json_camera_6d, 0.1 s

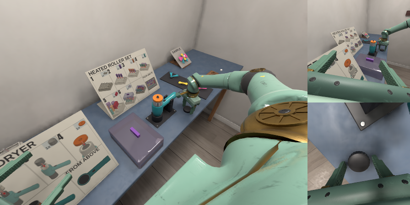R 216 38 823, 0 70 71, -45 -64 63, 66. L -263 160 314, 33 -57 75, 91 41 -9, 110. Base. Camera 626, 0 -70 -71
{"right": {"position": [0.216, 0.038, 0.823], "rotation": [-0.893, 0.319, -0.318, -0.450, -0.635, 0.627], "gripper": 0.066}, "left": {"position": [-0.263, 0.160, 0.314], "rotation": [0.258, -0.714, -0.651, 0.907, 0.411, -0.090], "gripper": 0.110}, "base": [0.000, 0.000, 0.000]}

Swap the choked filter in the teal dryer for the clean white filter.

{"right": {"position": [0.216, 0.039, 0.825], "rotation": [-0.893, 0.322, -0.315, -0.450, -0.641, 0.622], "gripper": 0.026}, "left": {"position": [-0.263, 0.160, 0.314], "rotation": [0.258, -0.713, -0.652, 0.907, 0.411, -0.090], "gripper": 0.110}, "base": [0.000, 0.000, -0.001]}
